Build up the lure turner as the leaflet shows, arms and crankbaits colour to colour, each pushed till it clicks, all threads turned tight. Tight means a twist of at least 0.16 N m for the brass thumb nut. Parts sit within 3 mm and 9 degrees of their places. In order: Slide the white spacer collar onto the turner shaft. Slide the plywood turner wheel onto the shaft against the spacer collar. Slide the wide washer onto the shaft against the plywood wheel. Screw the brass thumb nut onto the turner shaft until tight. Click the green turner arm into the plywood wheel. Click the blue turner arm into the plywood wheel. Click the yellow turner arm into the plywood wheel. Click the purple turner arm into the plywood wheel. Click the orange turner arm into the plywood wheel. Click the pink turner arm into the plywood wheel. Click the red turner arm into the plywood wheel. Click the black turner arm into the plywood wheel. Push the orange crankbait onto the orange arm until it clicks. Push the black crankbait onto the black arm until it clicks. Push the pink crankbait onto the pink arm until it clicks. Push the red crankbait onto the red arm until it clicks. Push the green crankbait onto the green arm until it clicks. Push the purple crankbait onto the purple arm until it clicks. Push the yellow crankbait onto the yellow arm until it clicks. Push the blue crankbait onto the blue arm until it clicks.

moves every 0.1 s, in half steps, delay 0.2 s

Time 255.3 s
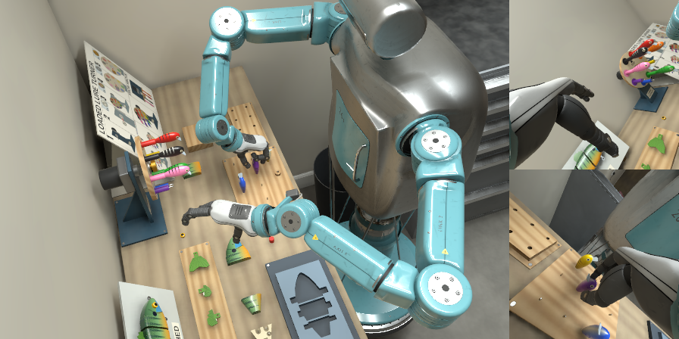C551 R483777484500600500595500530016t515525625i515569625m507543574e470698534 L463727398450586510583551480096t515512623i521394624m504394625e567707345

hold
Rt500506500i500496500
hold
Ri500495500
Rt499505500i500495500
Rt499505500i500495500
Rt500505500i501495500
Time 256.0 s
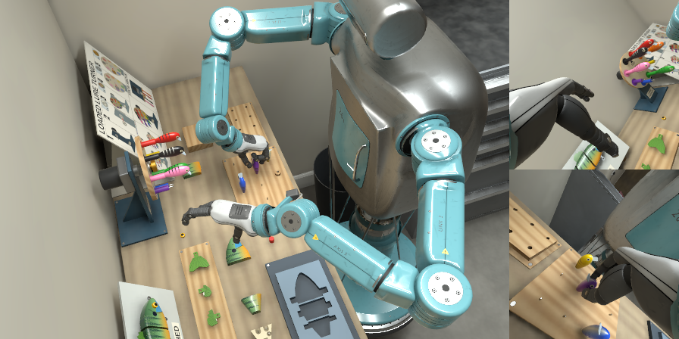C551 R483777484500600500595500530009t515530625i515565625m507543574e470698534 L463727398450586510583551480096t515512623i521394624m504394625e567707345

Rt501502499i501497499
Rt501507497i501492497m500500499
Rt502513495i502487495m500500497
Rt502515495i502487496
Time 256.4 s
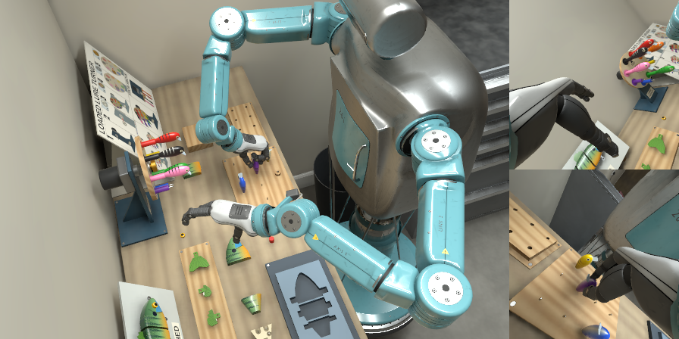C551 R483777484500600500595500530005t515532625i516562626m507543574e470698534 L463727398450586510583551480096t515512623i521394624m504394625e567707345

R500490500m500500497
R500474500m500500497
R499462498498506504500t501513496m500500497
R496456498493516513500m500500497e504460530
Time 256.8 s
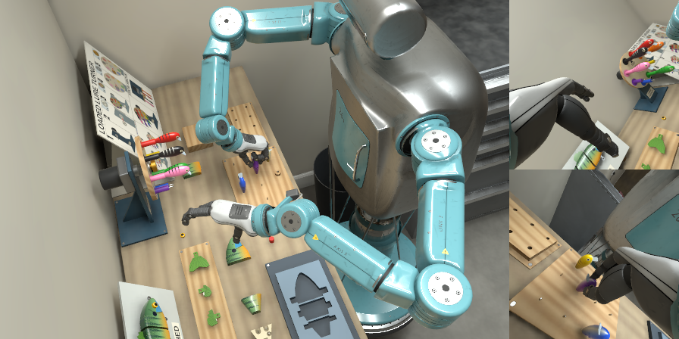C551 R483776484500600500595500530003t515534624i516561625m507543570e470697535 L463727398450586510583551480096t515512623i521394624m504394625e567707345

R492450499489524522500e508448545
R490446498486530527500m500500497e513444554
R488448494481536528500e515450557
R484454490478538530500m500500497
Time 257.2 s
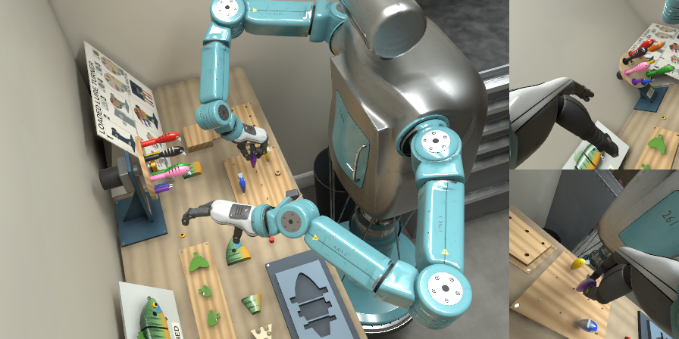C551 R481766483488599495598513518004t515534624i516561625m507544567e472687543 L463727398450586510583551480096t515512623i521394624m504394625e567706345

R482462484474538531500
R480472478471536531500
R479480474468536531500t502513496m500501499
R478488469467534529500e515476521
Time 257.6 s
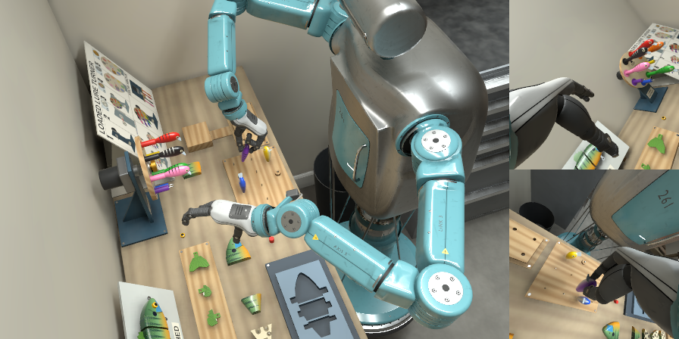C551 R477757480464592485593535487004t515534624i516561625m507544564e476679554 L463727398450586511583551480096t515512623i521394624m504394625e567706345

R476492468464534529500
R475494466463532530500
R477494465461530529500
R478494464459526526500
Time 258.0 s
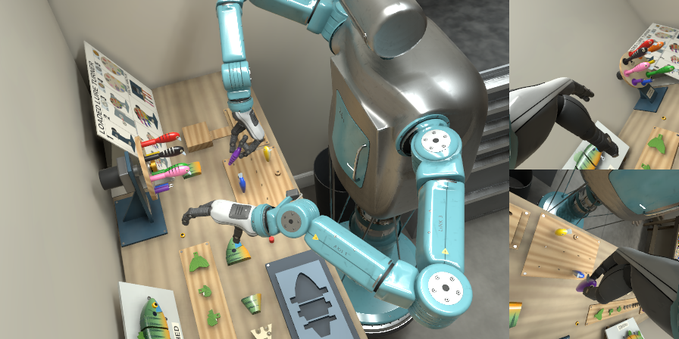C551 R471754474440577477577547456004t515534624i516561625m507545563e478675557 L463727398450586510583551480096t515512623i521394624m504394625e567707345

R475496463456524525500
R473496463453524528500
R471496464453522528500
R471494464452520526500
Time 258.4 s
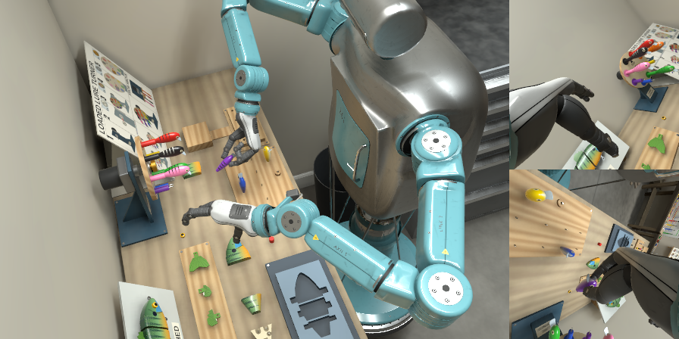C551 R465752466423556470558542430004t515534624i516561625m507545563e476689561 L463727398450586510583551480096t515512623i521394624m504394625e567707345

R469496466452518526500
R469498468452516526500
R469498471456514525500
R467500472461512521500
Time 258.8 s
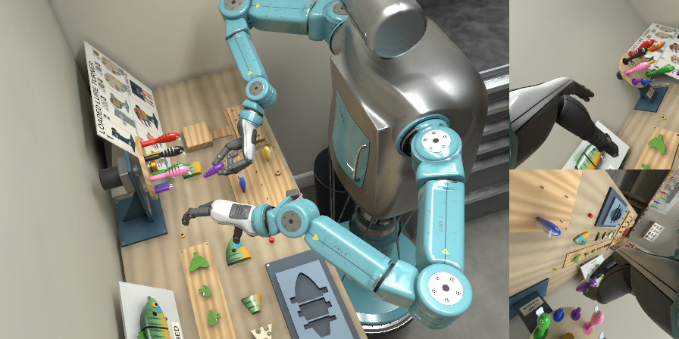C551 R459750458411530467541524412004t515534624i516561625m507545563e477713562 L463727398450586510583551480096t515512623i521394624m504394625e567706345

R466502474467508519500
R463502476471506515500e513552481
R464502481479504512500
R467502485486502509500
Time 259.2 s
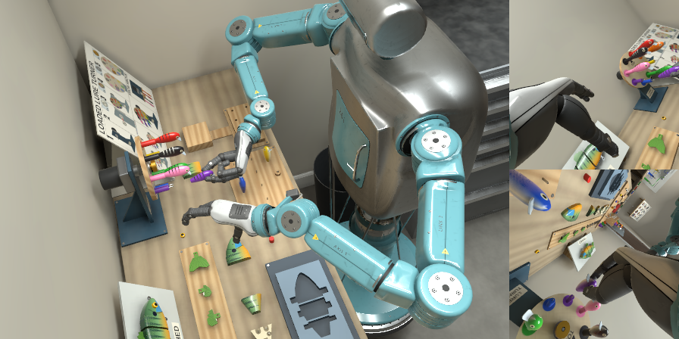C551 R452749452405508468532504405004t515534624i516561625m507545563e480728559 L463727398450586510583551480096t515512623i521394624m504394625e567706345

R474502490492502506500
R483502495
R493500498498500501500
hold
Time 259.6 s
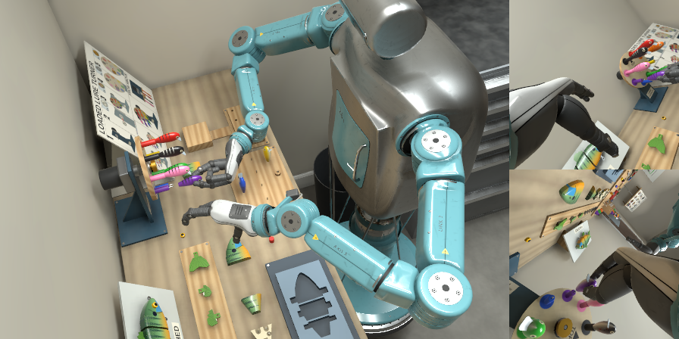C551 R446749449405500470530497405004t515534624i516561625m507545563e481731557 L463727398450586510583551480096t515512623i521394624m504394625e567706345

hold
hold
R497498500493502498500
R493498498487502497500
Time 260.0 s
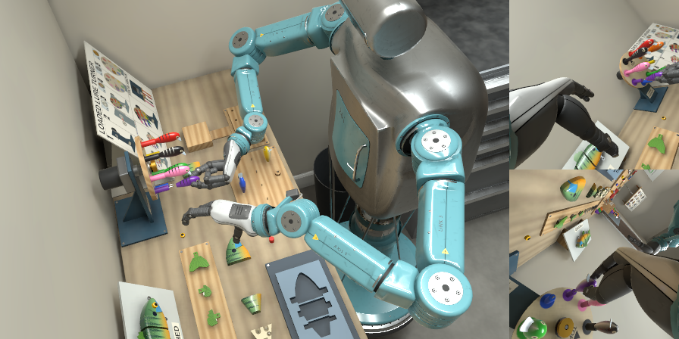C551 R446749449405500470530497405004t515534624i516561625m507545563e481731557 L463727398450586510583551480096t515512623i521394624m504394625e567706345

R492500496
R492500496496500501500
R493500498
R493502498t503513496
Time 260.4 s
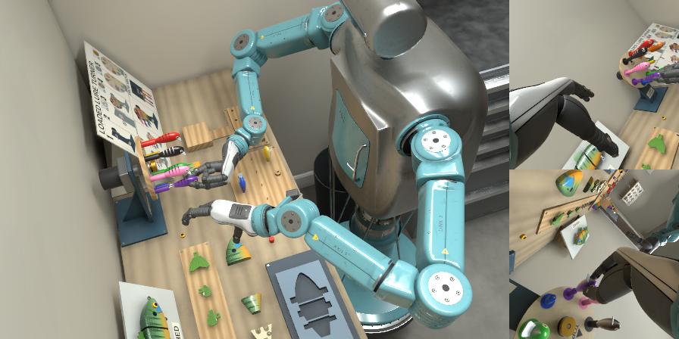C551 R444749449404499470530491405004t515534624i516561625m507545563e482734557 L463727398450586510583551480096t515512623i521394624m504394625e567706345

R490500498
R490500498
hold
hold
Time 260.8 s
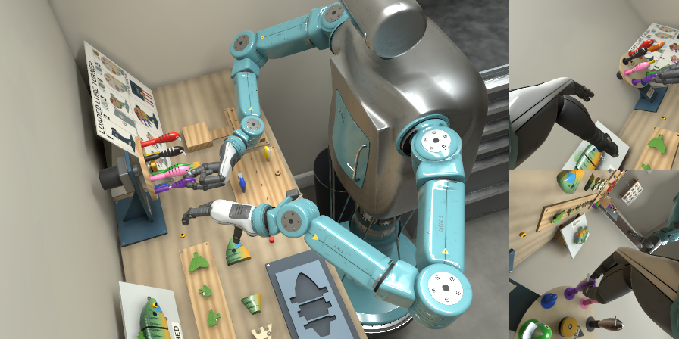C551 R442749448404499470530491405004t516533624i516561625m507545563e482734556 L463727398450586510583551480096t515512623i521394624m504394625e567706345

hold
R496500498t502522492i503480492
R490500498t504532485i506470485
R487500497t504532485i506469484
R487500497t504533485i506468484
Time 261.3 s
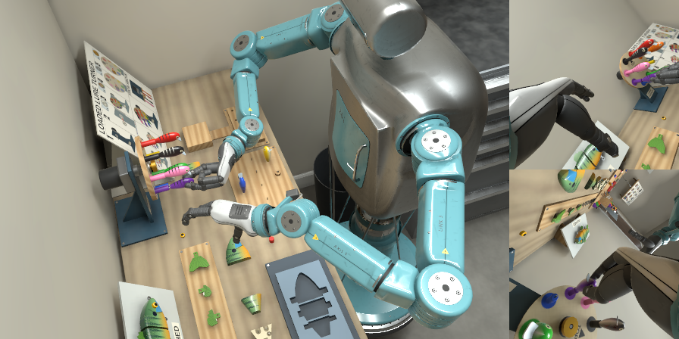C551 R441749448404498470530491405003t516534624i516560625m507545563e482734556 L463727398450586510583551480096t515512623i521394624m504394625e567706345

R484500500t504532485
R479500499
R476500499
R473500499
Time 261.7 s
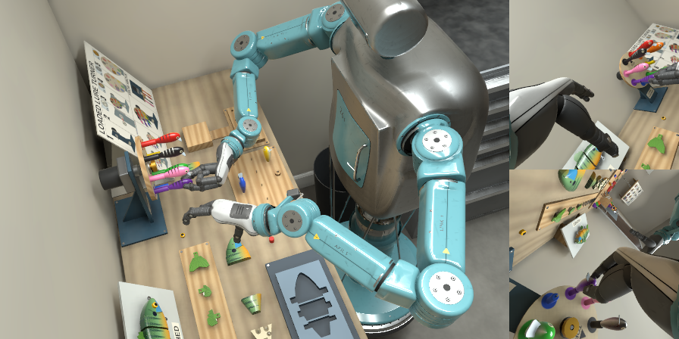C551 R441749448405499470530491405002t516535624i516561625m507545563e482734556 L464727398449586510583552480096t515512623i521394624m504394625e567706346

hold
R474500500
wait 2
R488500502t501517494i502483494
R503500503t500499500i500499500e497494500
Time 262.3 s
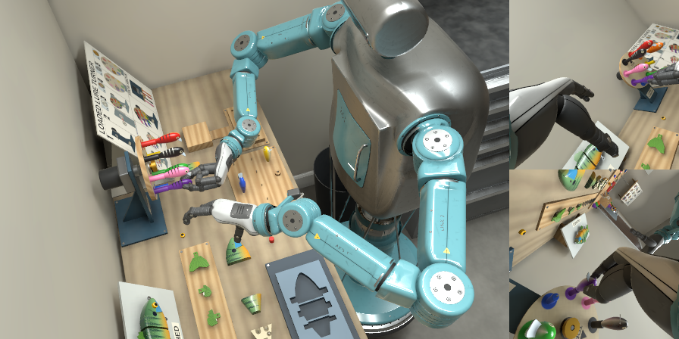C551 R440749447405499469531491405002t516535624i516561625m507545563e482734556 L464727398449586510583552480096t515512623i521394624m504394625e567706345

R505502503i500501500
R507500502t501499500i501501500
R508500504t500499500i500501500
R513500503t500498500i500502500
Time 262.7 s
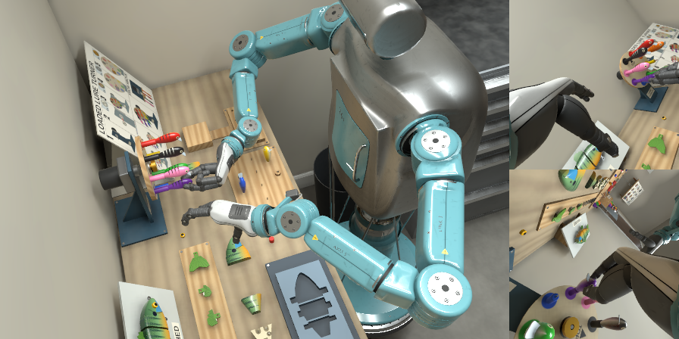C551 R441749448404499470530491405006t516533624i516563626m507545563e481733556 L463727398450586510583551480096t515512623i521394624m504394625e567706345

R521500506t500492500i500506500m500499504
R533498512t499492500m500500506
R546494522500500497500i499503500m500500506
R552486530498500494500m499500506
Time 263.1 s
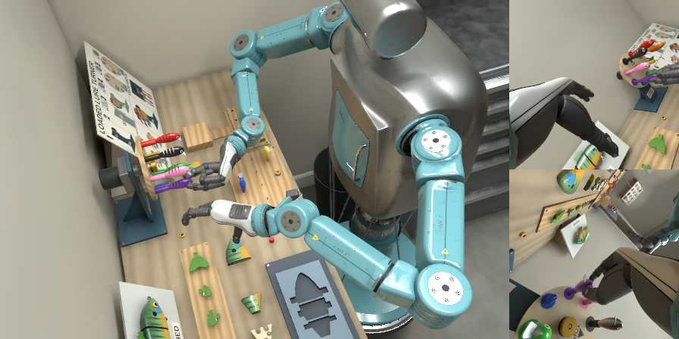C551 R445749449404498470530491405012t516529624i516567626m507544565e482734557 L463727398450586510583551480096t515512623i521394624m504394625e567706345

R543474537498500491500m499499505
R528468541497500490500
R517470537497500493500m500500502e503474536
R511478527498500494500
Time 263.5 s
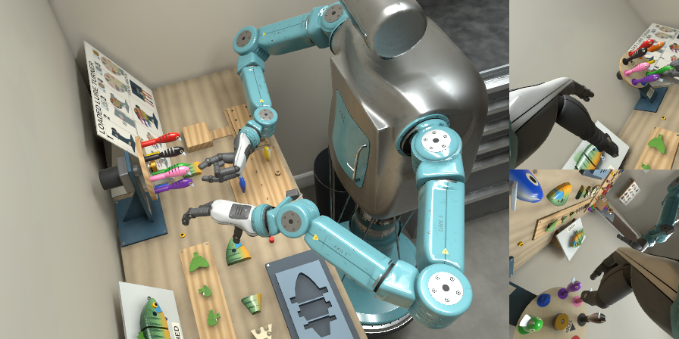C551 R454745456405503470529488405016t515525624i515569626m506543573e484732565 L463727398450586511583551480096t515512623i521394624m504394625e567706345

R507488515499500496500
R502494506
R501498502
hold
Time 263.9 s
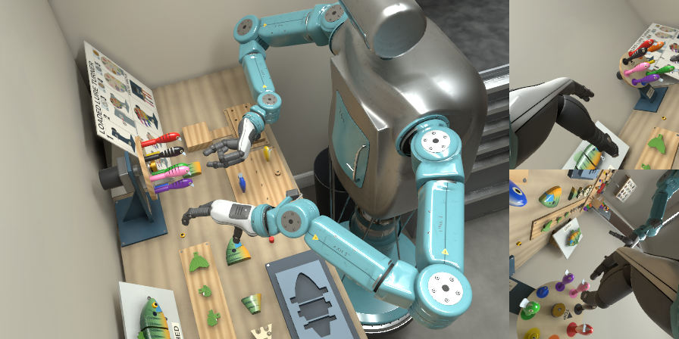C551 R456742461405507470529486405017t515525624i515569626m506543574e485729569 L463727398450586510583551480096t515512623i521394624m504394625e567707345

hold
R500500500 B499501500
B495508500
B487520501
R505498496500500500500 B479533501
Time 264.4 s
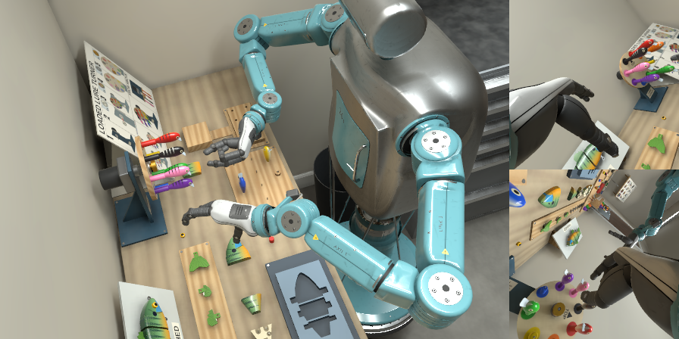C551 R457742460405507470529486405017t515525624i515569626m506543574e486729568 L464727397450586510584551480096t515512623i521394624m504394625e568707345

B474542502
R503498497 B472545502
B475540501
B481530501
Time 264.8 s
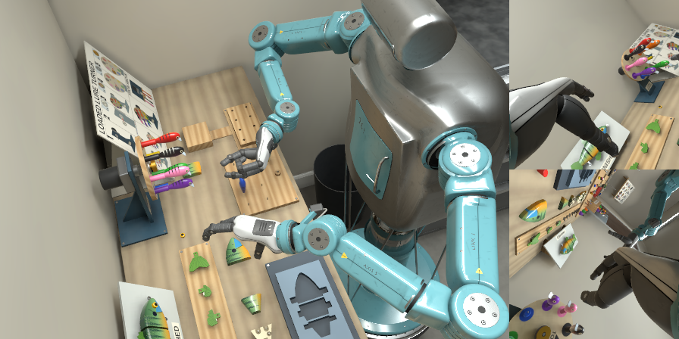C551 R473741446405507470529486405017t515525624i515569626m506543574e500729555 L480727383450586510583551481096t515512623i521394624m504394625e583707332

B489517501
hold
hold
hold
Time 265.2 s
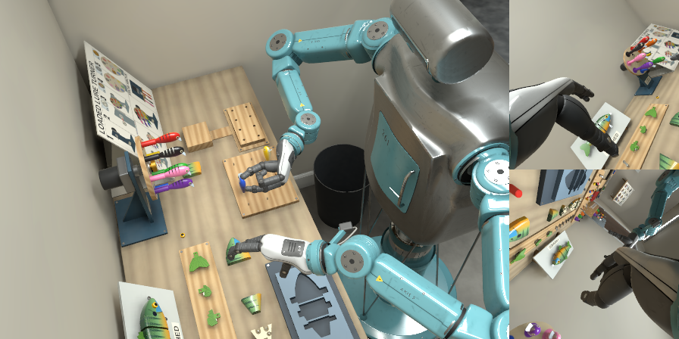C551 R481741439405507470529486405017t515525624i515569626m506543574e508729548 L488727376449586510583552481096t515512623i521394624m504394625e592707325

hold
hold
hold
hold
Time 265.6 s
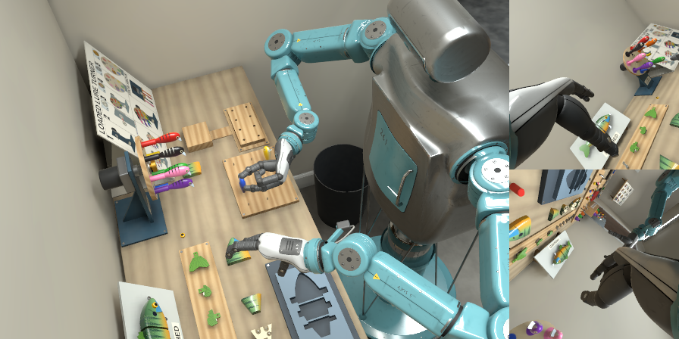C551 R480741440405507470529486405017t515525624i515569626m506543574e508729548 L487727377450586510584551481096t515512623i521394624m504394625e591707325

R500498500
R502490499e515514506 L502490499e500502503
R500476500e532520508 L501474502e501500504
R501460502e540512509 L501458502e501490507
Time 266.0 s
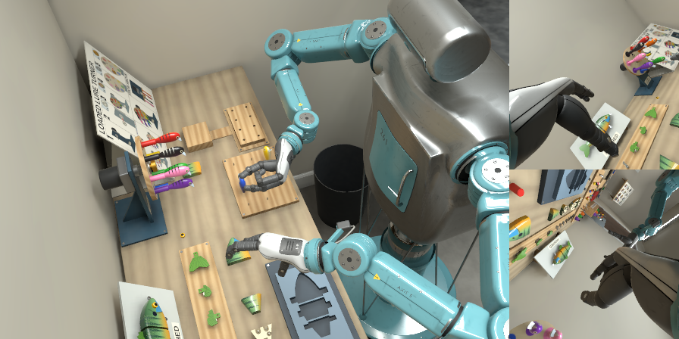C551 R480740440405507470529486405017t515525624i515569626m506543574e509729548 L487726377450586510584551481096t515512623i521394624m504394625e591707325

R501448502e538498505 L503448500e499482508
R503444500e532490502 L500444500e499478508
R502452499e528486500 L500452500e499476508
R500458500e524482498 L500458500e501474507
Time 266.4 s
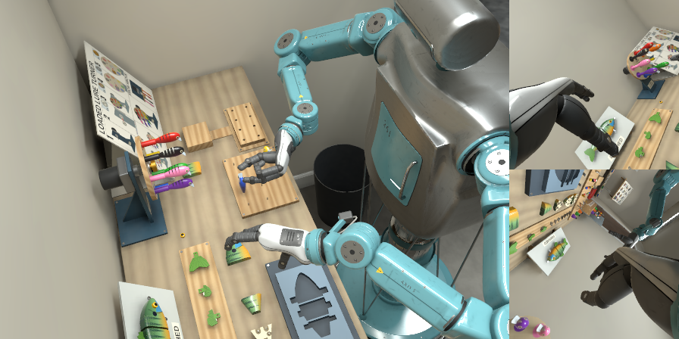C551 R480730440405507470529486405017t515525624i515569626m506543574e516730550 L488716377449586510584551481096t515512623i521394624m504394625e591704327

R500460500e523480500 L500460500e501476507
R500460500e523480497 L499460498e499478508
R499460498e525484495 L497460500e498480510
R497466500e529488495 L497468500e499484511
